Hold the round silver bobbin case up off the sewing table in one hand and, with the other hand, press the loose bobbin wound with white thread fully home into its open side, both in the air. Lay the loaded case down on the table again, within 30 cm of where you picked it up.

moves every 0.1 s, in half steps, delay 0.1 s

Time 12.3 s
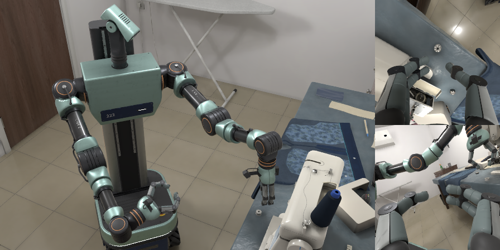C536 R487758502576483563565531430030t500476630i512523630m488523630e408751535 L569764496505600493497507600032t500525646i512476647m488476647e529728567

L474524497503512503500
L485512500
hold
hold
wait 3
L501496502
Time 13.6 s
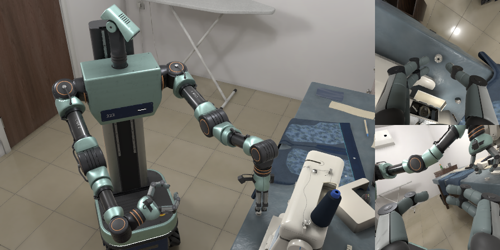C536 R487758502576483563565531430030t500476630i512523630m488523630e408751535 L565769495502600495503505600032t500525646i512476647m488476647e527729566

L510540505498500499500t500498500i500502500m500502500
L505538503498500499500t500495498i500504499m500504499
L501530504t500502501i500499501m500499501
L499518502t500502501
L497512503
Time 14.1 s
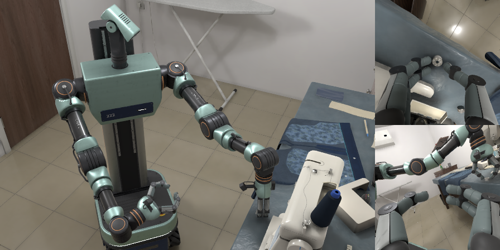C536 R487758502576483563565531430030t500476630i512523630m488523630e408751535 L568779495504600494503506600024t500520645i512479646m488479646e528733568

L497508503
Lt500502501
hold
Lt500503501
Lt500504501
Lt500498501i500505500m500505500
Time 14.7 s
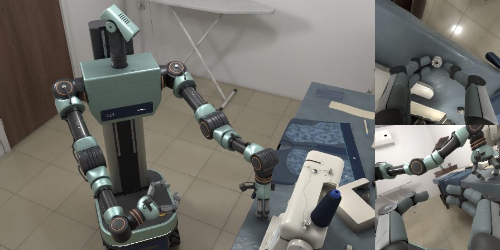C536 R487758502576483563565531430030t500476630i512523630m488523630e408751535 L568779495504600494503506600025t500521645i512478647m488478647e527733568

L495500504t500497501i500506500m500506500
L492494502m500506500
Lt500496500i500506499m500506499
Lt500495500i500506500m500506500
Lt500495500m500506500
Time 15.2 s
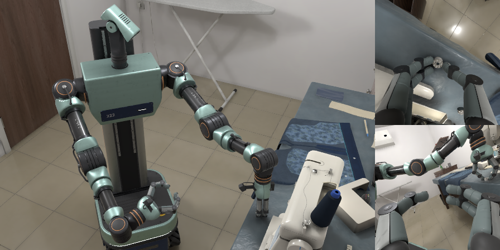C536 R487758502576483563565531430030t500476630i512523630m488523630e408751535 L567779495504600494503506600015t500517646i512485647m488485647e527734568

L499498504t500501500i500500499m500505500
Li500500499m500506500
Lt500501499m500506500
L497498503t500498500i500501500m500501500
Lt500495499i500504499m500501499
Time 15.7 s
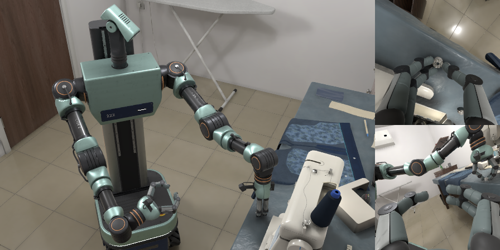C536 R487758502576483563565531430030t500476630i512523630m488523630e408751535 L567779495504600494503506600011t500517645i512485647m488494647e527734568

L497492503t500492498i500506498m500502498
L497486503
L493474506496502495500i500508498m500503499
L490468509494504487500m500502499
L485472513490506480500i500508497
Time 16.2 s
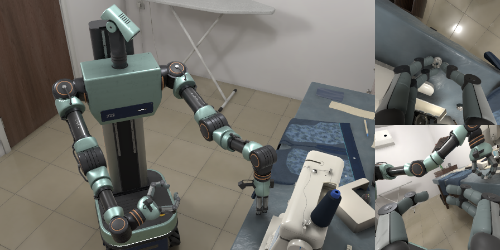C536 R487758502576483563565531430030t500476630i512523630m488523630e408751535 L567776496506600492504507600007t500514645i512485647m488496645e527736568

L482476516486506475500
L481482520483508471500
L479486521482508468500
L479492521482508468500
L478494519482508468500
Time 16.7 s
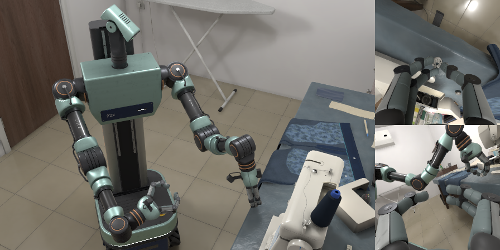C536 R487758502576483563565531430030t500476630i512523630m488523630e408751535 L563771500530593478514519597007t500514645i512485647m488496645e521756575

L478498519482508468500
L480500518482508468500
L483500520482508468500
L487500518482508466500
L489500518482508468500
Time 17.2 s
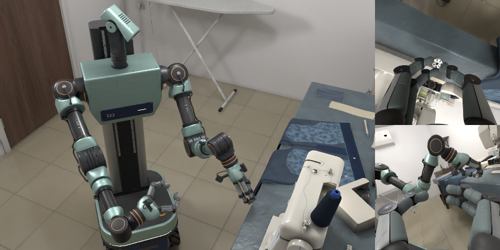C536 R487758502576483563565531430030t500476630i512523630m488523630e408751535 L559771504552576460529528592007t500514645i512485647m488496645e510773586

L493502519482508468500
L501500516480508468500
L508502514480508468500
L528500511478508469500
L548500509477508471500
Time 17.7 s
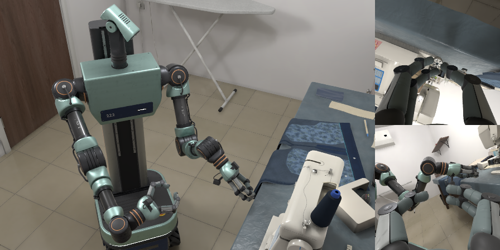C536 R487758502576483563565531430030t500476630i512523630m488523630e408751535 L560771507567550445544533583007t500514645i512485647m488496645e500785601

L560512506478508475500
L557526502482506480500
L542534500488504487500
R497498503 L519532501
L504526501
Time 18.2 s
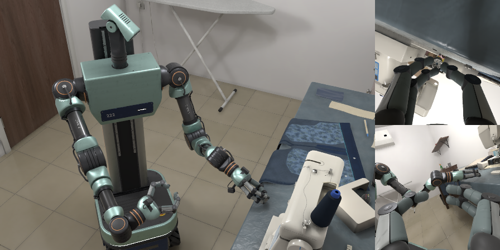C536 R487758502576483563565531430030t500476630i512523630m488523630e408751535 L573776508571528435555536575007t500514645i512485647m488496645e511788617

L501520502499500498500
L499512502
hold
hold
hold
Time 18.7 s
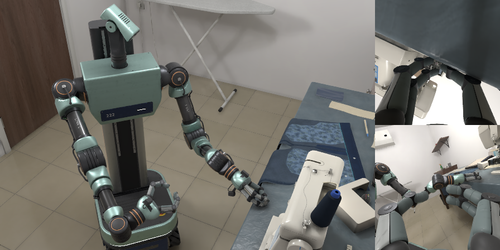C536 R487758502576483563565531430030t500476630i512523630m488523630e408751535 L573780508571526435555536575006t500514645i512485647m488497644e510789619

Lt500498499i500504499
Lt500501500i500499500
Lt500502500i500498500m500498500
Lt500503500i500497500m500496500
Lt500504500i500496500m500495500
Lt500508500i500494499m500485501
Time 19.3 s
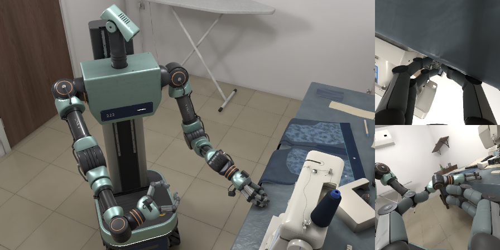C536 R487758502576483563565531430030t500476630i512523630m488523630e408751535 L573780508571527435555536575009t500515645i512482647m488496644e510789619

Lt500509501i500497500m500485502
Lt500509501i500499500m500489502
Lt500509501i500501500
hold
L496498507t500508501
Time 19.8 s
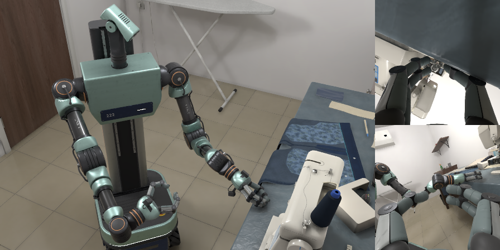C536 R487758502576483563565531430030t500476630i512523630m488523630e408751535 L573779508571526435555536575025t500521645i512479647m488480646e510789618

L491492513i500501500
L487476514503500503500
L482456511506502505500t500503501
L485450504512504507500t500496500
L487456498522506512500t500494500
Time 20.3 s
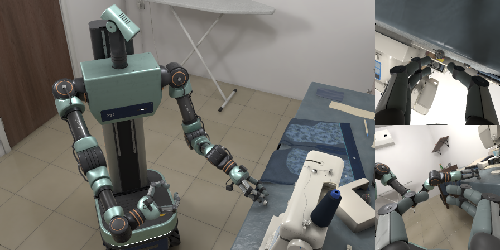C536 R487758502576483563565531430030t500476630i512523630m488523630e408751535 L570774510570530435555535576031t500528646i512480647m488480646e510789619

L491468490530508516500
L492482486532508518500
L496492485530508518500t500498500
L497496484530510516500t500499500
L499496484530510516500
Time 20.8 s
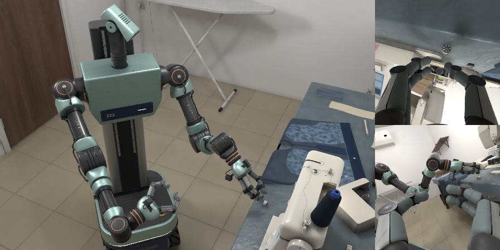C536 R487758502576483563565531430030t500476630i512523630m488523630e408751535 L568769507559556442556523579025t500522646i512480647m488480646e516782606

L502498487528508519500
L504498491528508519500
L506498492529508521500
L507498494527506521500
L509496495527506521500
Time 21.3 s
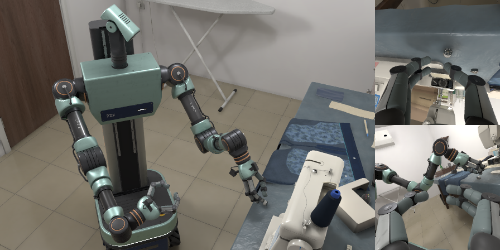C536 R487758502576483563565531430030t500476630i512523630m488523630e408751535 L569770504543579456560511579025t500522646i512480647m488480646e523772592

L510496497527508521500
L510494499527506521500
L511494501527506521500
L511496501525506522500
L513496502526506524500
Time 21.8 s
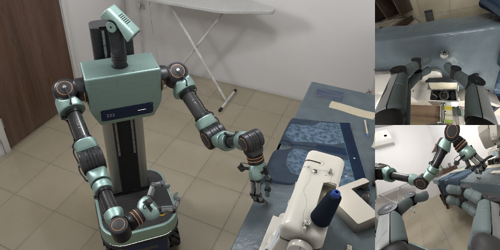C536 R487758502576483563565531430030t500476630i512523630m488523630e408751535 L572770504523594476563504577025t500522646i512480647m488480646e529757581

L514496504526506524500
L512496505523504521500
L510496505520504517500
L508496506516504512500
L504496505511502509500
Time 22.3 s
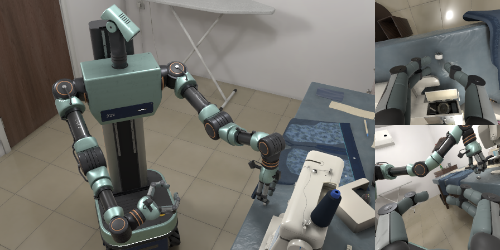C536 R487758502576483563565531430030t500476630i512523630m488523630e408751535 L575770505504600496566500575025t500522646i512480647m488480646e532737572

L501498504
L499500502
L499502502500500500500
hold
L497496503
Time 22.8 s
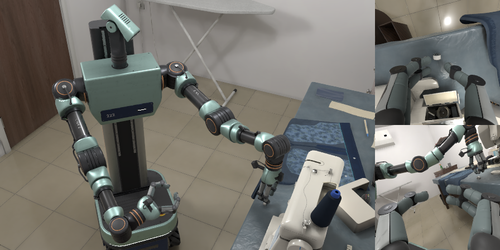C536 R487758502576483563565531430030t500476630i512523630m488523630e408751535 L576770505500600500567500574025t500522646i512480647m488480646e533730570

hold
hold
L495502491492500494500
L490508474479500485500
L486520473474500482500
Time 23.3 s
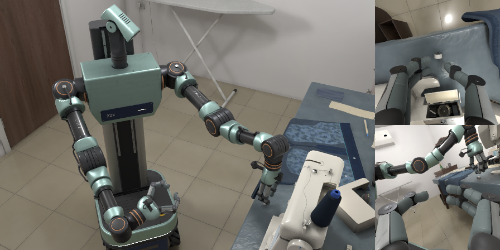C536 R487758502576483563565531430030t500476630i512523630m488523630e408751535 L575771503503600496567501574025t500522646i512480647m488480646e533732571

L486530481479500485500
L486526496487500491500
L483512507
L484502515
L484498515
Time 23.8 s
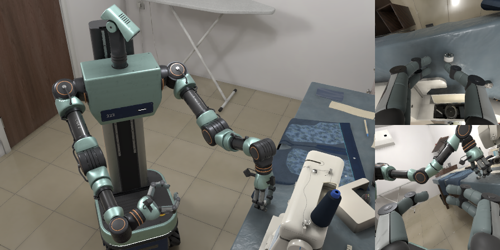C536 R487758502576483563565531430030t500476630i512523630m488523630e408751535 L572776500512598483567505574025t500522646i512480647m488480646e530748576

L485498515
L487498512
L490490509
L491480507
L496480509508500506500
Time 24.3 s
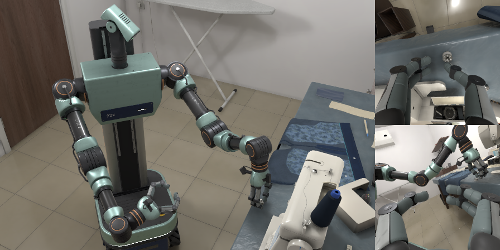C536 R487758502576483563565531430030t500476630i512523630m488523630e408751535 L569775503512598483567505574025t500522646i512480647m488480646e529752578

L503488518518500513500
L504492522523500516500
L504494522523500514500
L501494518515500508500
L501496516
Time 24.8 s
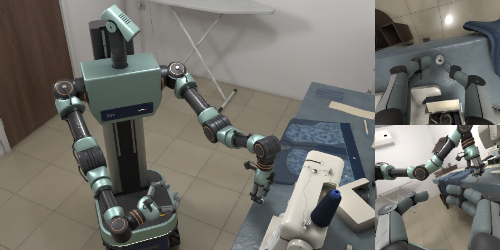C536 R487758502576483563565531430030t500476630i512523630m488523630e408751535 L570773508501600499567500575025t500522646i512480647m488480646e531742574

hold
L500498506500500500500
L501496504
hold
hold
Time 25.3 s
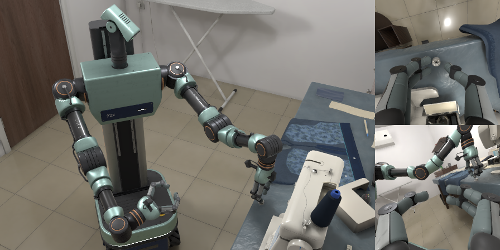C536 R487758502576483563565531430030t500476630i512523630m488523630e408751535 L571773509500600500567500574025t500522646i512480647m488480646e532742574

L498508501
L498520501
L498524501
L499518502
L499512502
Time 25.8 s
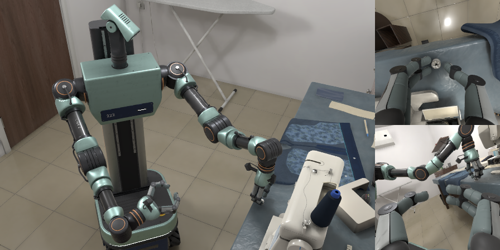C536 R487758502576483563565531430030t500476630i512523630m488523630e408751535 L571777509500600500567500574025t500522646i512480647m488480646e532743574

L499506502
hold
L498500501
hold
hold
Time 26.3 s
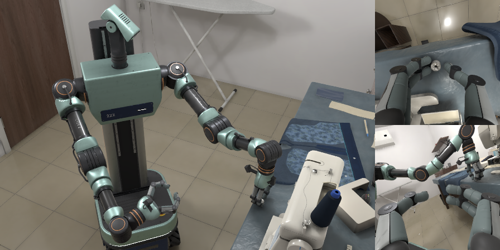C536 R487758502576483563565531430030t500476630i512523630m488523630e408751535 L571779509500600500567500574025t500522646i512480647m488480646e532744575

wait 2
L496496501t500496500i500504500m500504500
Lt500495500i500505500
Lt500495500i500505500m500505500
Lt500495500i500505500m500505500
L498498501t500495500i500505500m500505500
L498500501t500499500i500505500m500501500
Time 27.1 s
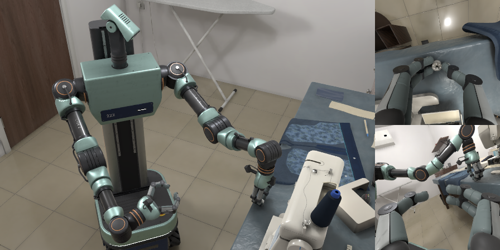C536 R487758502576483563565531430030t500476630i512523630m488523630e408751535 L571779509500600500567500574015t500516646i512485647m488484647e532744575

Li500505500m500499500
Lt500497499i500501499m500502499
Lt500493498i500502499m500505499
L497498503t500491497i500503498m500507498
L497490503t500493497m500506498
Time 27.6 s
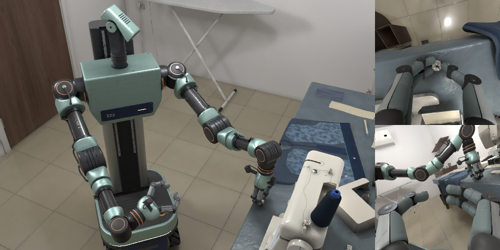C536 R487758502576483563565531430030t500476630i512523630m488523630e408751535 L571779509500600500567500574012t500515646i512488647m488485647e532744575

L496482501t500493497i500504498
L495470497496502501500i500505498m500507497
L490464488494506500500m500507498
L478456469485514500500
L464454448477520500500m500507498
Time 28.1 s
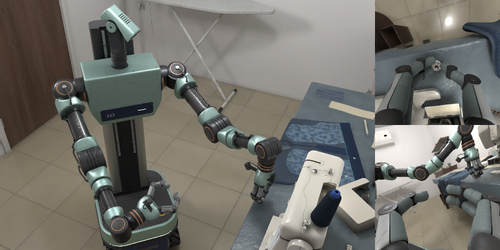C536 R487758502576483563565531430030t500476630i512523630m488523630e408751535 L570774508500600498568501573010t500514645i512488646m488485647e532742574

L458464439473524501500
L455480438473524500500t500493497
L457490437471524500500
L456498436471524500500t500492497m500508497
L459502437471524500500
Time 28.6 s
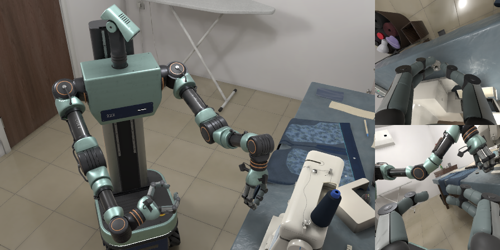C536 R487758502576483563565531430030t500476630i512523630m488523630e408751535 L560767491497597476581516556010t500514645i512488646m488485647e528742571

L458504439471524500500i500506498
L457504446471526502500
L457504452471526502500
L457504458470524503500
L458500469470522503500m500508497
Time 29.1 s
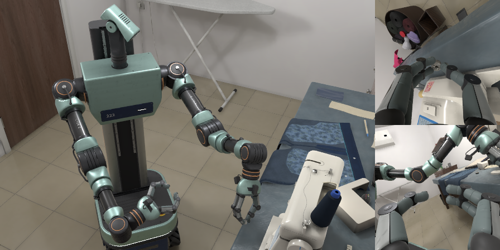C536 R487758502576483563565531430030t500476630i512523630m488523630e408751535 L549768475488588453591529529010t500514645i512488646m488486647e524745570

L457498479472524504500t500491497
L457496487472524504500
L456494498470524504500
L455494511473524506500
L453490524473526506500
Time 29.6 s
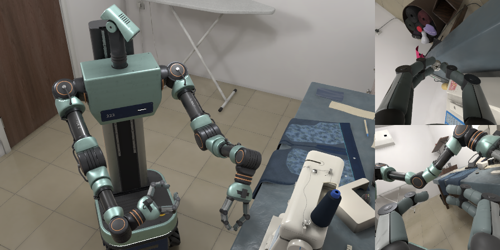C536 R487758502576483563565531430030t500476630i512523630m488523630e408751535 L537768469473572436593536501010t500514646i512488646m488486647e522754575

L452486535471526508500
L451484547472524510500
L453482559474524510500
L452480572474524510500
L450478581474524510500
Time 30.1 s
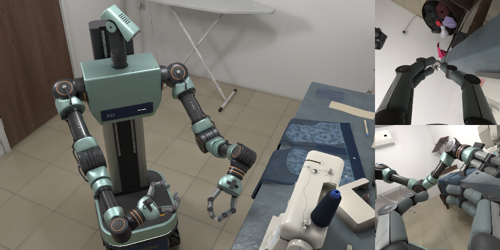C536 R487758502576483563565531430030t500476630i512523630m488523630e408751535 L525765477455554429588539474010t500514646i512488646m488486647e524767588

L448478586474526512500
L444476587474526512500
L443478583474526512500
L437480578474524510500
L437484562477522509500
